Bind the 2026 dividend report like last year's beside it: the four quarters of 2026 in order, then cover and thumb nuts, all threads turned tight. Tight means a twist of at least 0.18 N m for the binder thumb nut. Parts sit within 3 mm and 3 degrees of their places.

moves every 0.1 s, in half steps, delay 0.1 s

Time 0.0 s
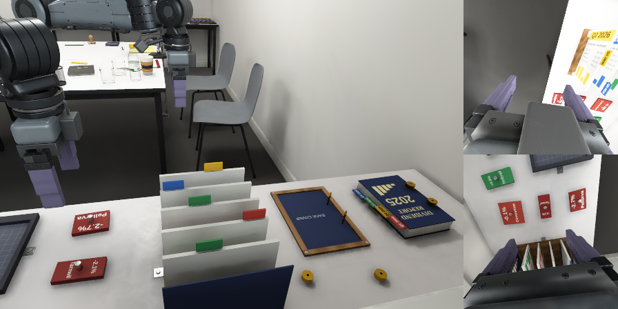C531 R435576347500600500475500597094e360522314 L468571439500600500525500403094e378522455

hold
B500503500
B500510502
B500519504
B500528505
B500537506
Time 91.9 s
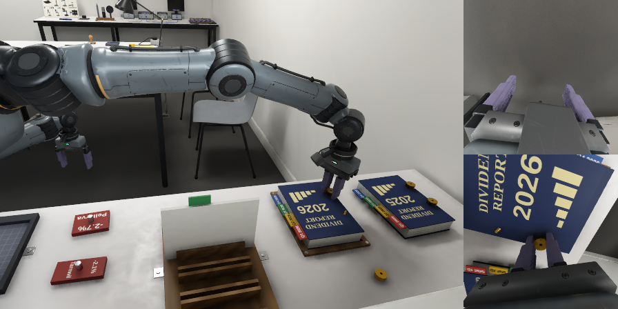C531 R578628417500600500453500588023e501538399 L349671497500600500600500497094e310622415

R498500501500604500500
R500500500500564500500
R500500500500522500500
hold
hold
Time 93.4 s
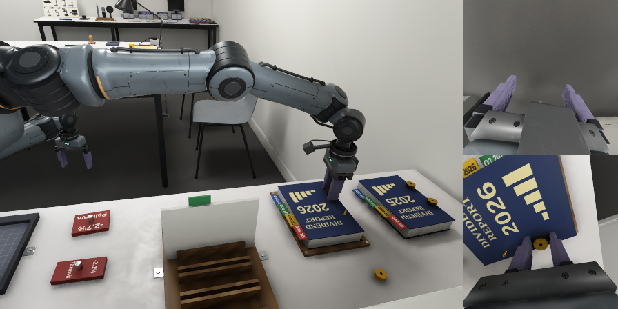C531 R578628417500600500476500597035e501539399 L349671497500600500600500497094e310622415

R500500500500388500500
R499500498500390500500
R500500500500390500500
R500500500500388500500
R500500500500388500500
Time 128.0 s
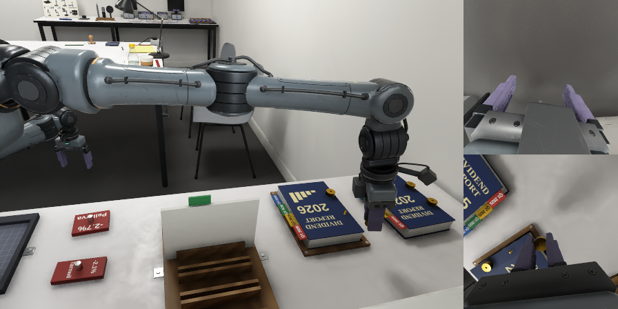C531 R588616375520598497486500401023e503544387 L349671497500600500600500497094e310621415

Re502492476
Re500500500
Re500502500
hold
hold
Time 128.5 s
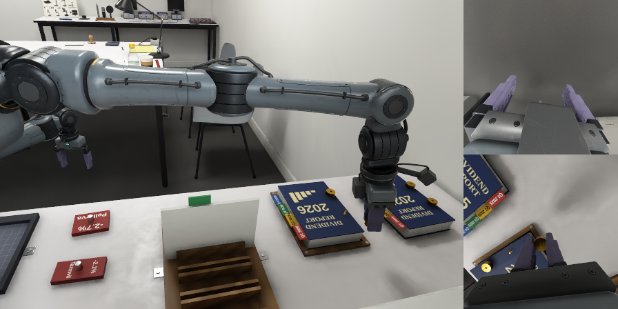C531 R588616375520598497486500401023e503544387 L349671497500600500600500497094e310622415

R520484509499500494500
R540468520496500486500
R558452535497498479500
R568442548496496474500
R566440563498494473500
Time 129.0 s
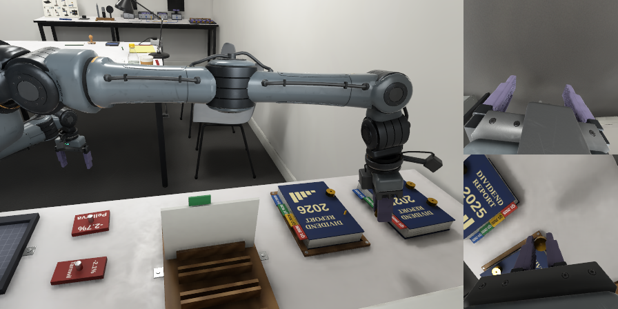C531 R598608380532595495486499401023e503540387 L349671497500600500600500497094e310621415

R559446579499492475500
R540464593503490482500
R518484596505488490500
R502500562504492495500
R490510527503496501500
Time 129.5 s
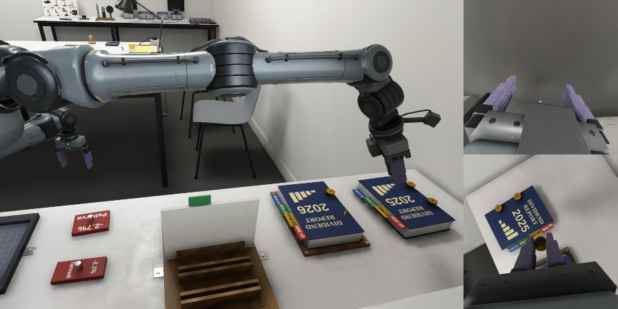C531 R608598403548588499495502400023e502535388 L349671497500600500600500497094e310621415

R485514509502498503500
R484514505501498506500
R484516508501500506500
R485516509500500504500
R482516509500498504500e501518495 Le499500498
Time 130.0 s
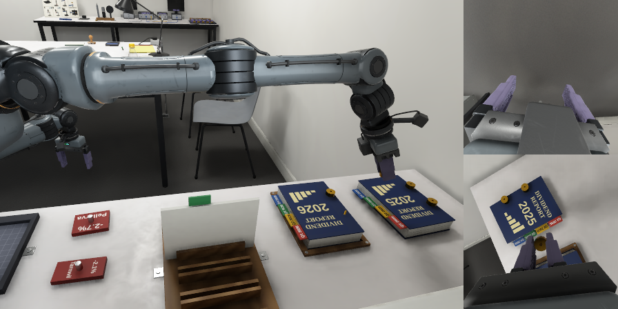C531 R605602406544590501496503400023e503537387 L349671497500600500600500497094e310621415

R484514508500498504500e501514495
R484514508501500506500e501508490 Le500500500
R483512506e503498482
R478514499500502507500e501488474
R473520490501502509500e500484472
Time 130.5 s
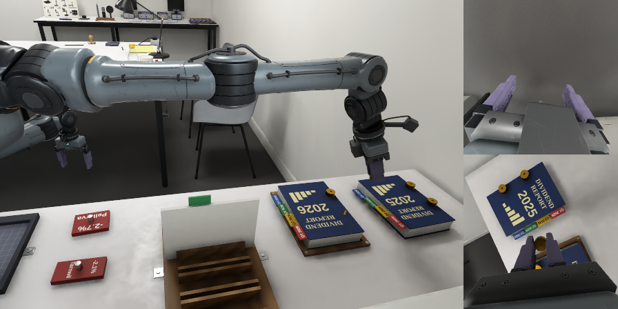C531 R600605408540591502497504400023e503538383 L349671497500600500600500497094e310622415

R473522486499504510500
R476520487498504508500
R475520489498502508500
R475518489501502509500
R465522481500506512500
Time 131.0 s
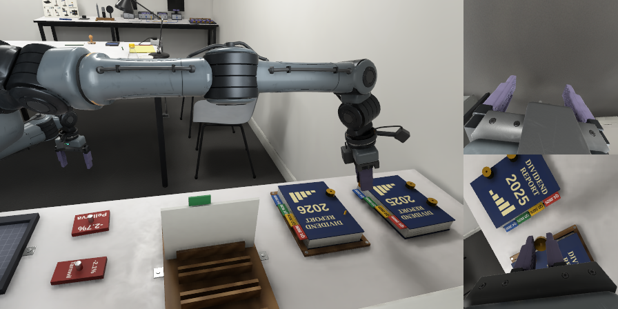C531 R593611405532595500493502400023e502535378 L349671497500600500600500497094e310622415

R452528471498508515500
R451526469498508515500
R461520474498508513500
R477512486
R492502495499502503500
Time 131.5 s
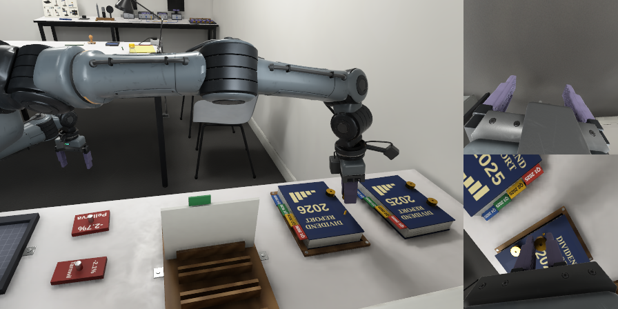C531 R582618398521598497486500401023e501532371 L349671497500600500600500497094e310622415

hold
hold
R507502500
R511506498
R512508500
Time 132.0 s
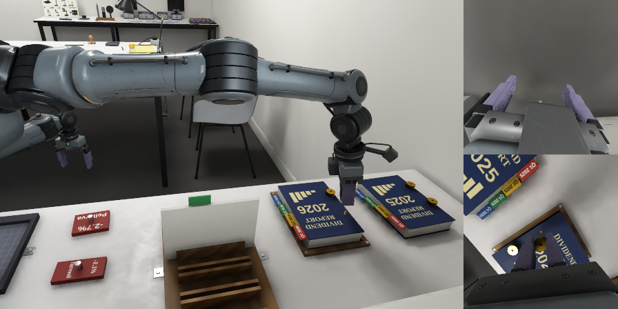C531 R582618398520598497486500401023e502533373 L349671497500600500600500497094e310622415

R513508499
R509512499
R504516500
R500520500
R500518500
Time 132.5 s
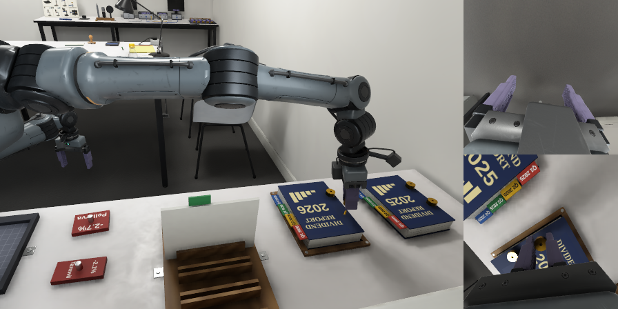C531 R584622398520598497486500401023e502536376 L349671497500600500600500497094e310622415

R501514502
R502510499
R502508499
R500508500
R500510500
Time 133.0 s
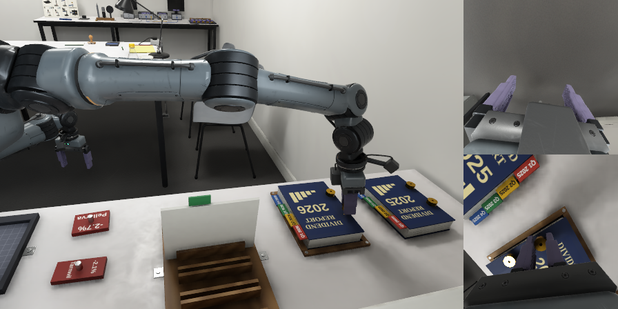C531 R585626398520598497486500401023e503537376 L349671497500600500600500497094e310622415

R500512500
hold
hold
hold
R496494500
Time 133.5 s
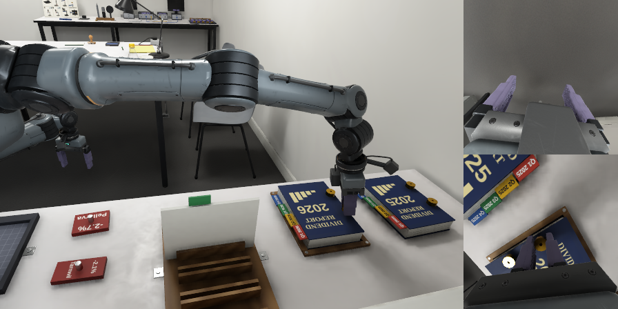C531 R584627398520598497486500401023e503538377 L349671497500600500600500497094e310622415

R494474501
R496458500
R496452500
R489464502
R480482502
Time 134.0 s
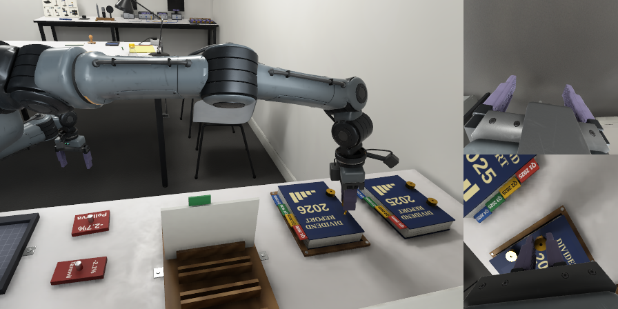C531 R583619398520598497486500401023e502533373 L349671497500600500600500497094e310622415

R484494500
R493500500
hold
hold
hold
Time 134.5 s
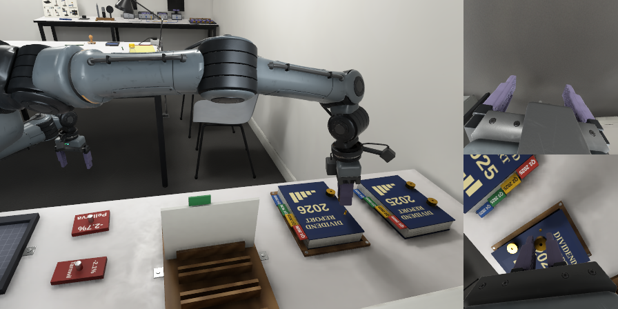C531 R580618398520598497486500401023e501531370 L349671497500600500600500497094e310622415

hold
R508500498
R515502498
R518506499
R518510499
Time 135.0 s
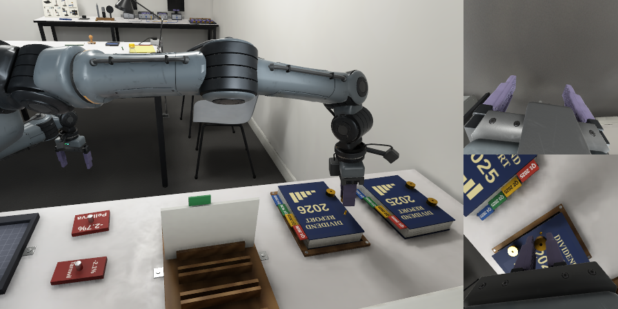C531 R583619398520598497486500401023e502533374 L349671497500600500600500497094e310622415

R511512498
R504512500
R502514499
R500518500
R500516500
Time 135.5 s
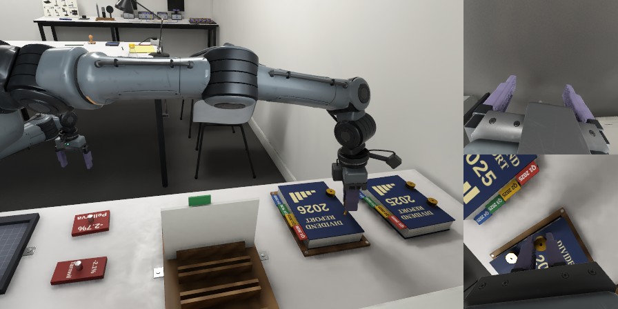C531 R585623398520598497486500401023e502536376 L349671497500600500600500497094e310622415

R500512500
R500508500
R500506500
R500508500
R500510500
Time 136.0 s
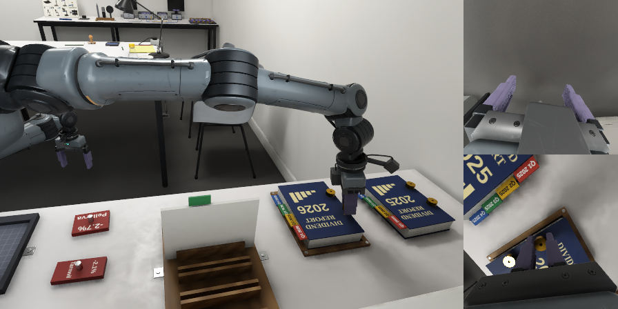C531 R585625398520598497486500401023e502537376 L349671497500600500600500497094e310622415

R500508500
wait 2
R500498500
R500490500
R500486500
R500490500
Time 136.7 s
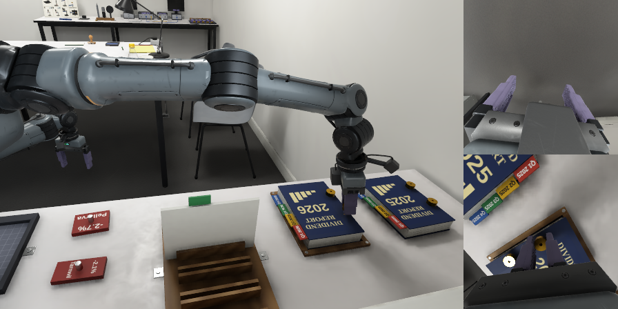C531 R584624398520598497486500401023e502537376 L349671497500600500600500497094e310622415

R500498500
R498506501
R498508501
R500508500
R500510500
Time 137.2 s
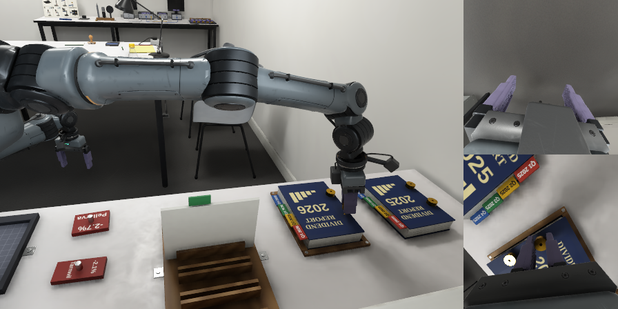C531 R584625398520598497486500401023e502537376 L349671497500600500600500497094e310622415

R500510500
R500506500
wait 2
R500500500500500500515
R500500500
hold
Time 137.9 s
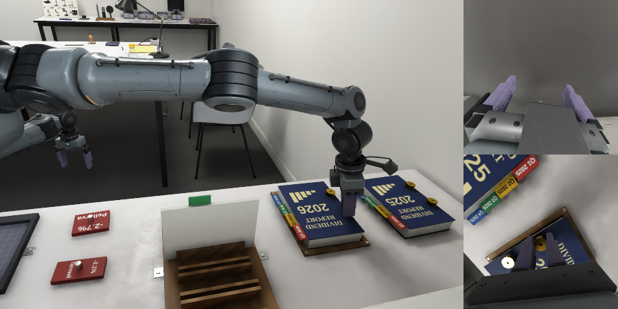C531 R584626398520598497486500401023e502537376 L349671497500600500600500497094e310622415

hold
hold
hold
R500500500500494500500
R500502500500464504500
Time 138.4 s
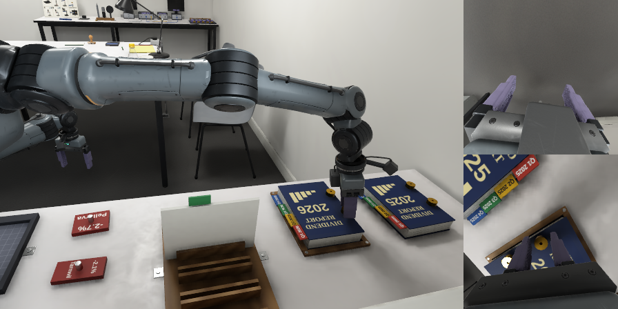C531 R584626398520598497486500401038e502537376 L349671497500600500600500497094e310622415

R498502501500434507500
R499500503498420508500
R499500503498416508500
R498502501497426507500e501520529
R498502501498440504500
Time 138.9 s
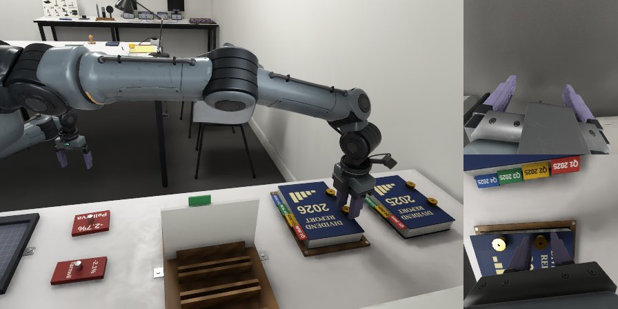C531 R584627398512599506550500413038e503539381 L349671497500600500600500497094e310621415

R498502501498448504500
R500502500497448502500e498478508
R499502498497432502500
R499500498495412503500
R499500498494400501500
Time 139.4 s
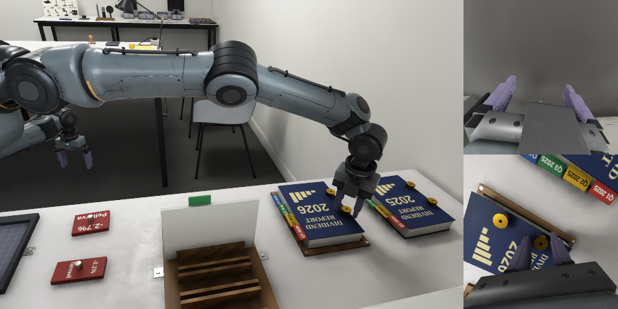C531 R584627398504600508591500458038e503536385 L349671497500600500600500497094e310622415

R499502498494396501500
R500502500496396500500
R499502498496396498500
R500502500496396498500
R500502500496396498500
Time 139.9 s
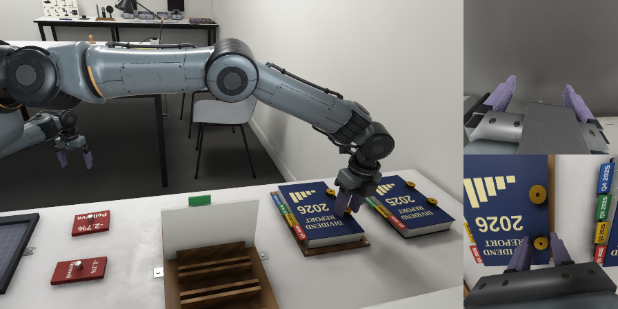C531 R583627398498600503584500554038e502535389 L349671497500600500600500497094e310621415

R500502500498396497500
R500500500501398497500
R502500499501408497500
R503500501501424497500
R501500502500454500500
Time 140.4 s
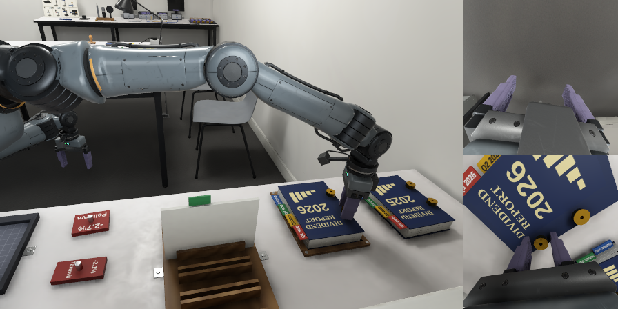C531 R583628398500600500505500600038e502536391 L349671497500600500600500497094e310621415

R498500501500484500500
hold
R500500500
hold
hold
R500500500500500500462
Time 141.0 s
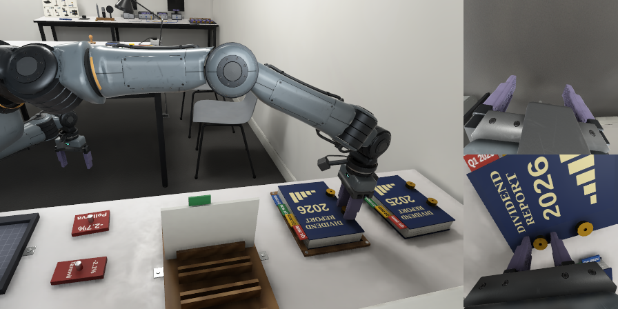C531 R583628398500600500491500600038e502536391 L349671497500600500600500497094e310621415

hold
hold
hold
hold
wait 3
R500500500500518500500
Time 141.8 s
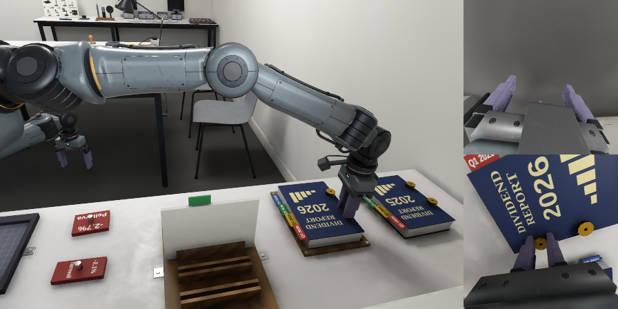C531 R583628398500600500491500600024e502536391 L349671497500600500600500497094e310621415

R502500499500562500500
R502502499500598500500
R502502499500610500500
R502502499500612500500
R502502499500612500500
